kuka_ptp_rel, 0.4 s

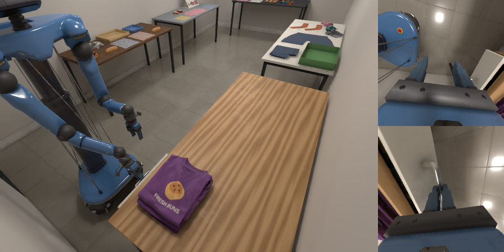R joints -25 21 51 -23 -39 -52, 627 -21 720, 61 1 -79, -79 -1 -61, 12. L joints -8 -2 111 -1 -105 -82, 429 171 837, 7 0 -100, 100 2 7, 62. Torso joints 692. Base. Camera 1281 -384 1798, -43 59 -68, 83 56 -4

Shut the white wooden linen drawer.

R: PTP_REL {A1 0.51, A2 1.81, A3 -2.95, A4 -0.17, A5 1.24, A6 0.02}
R: GRIP(0.0)
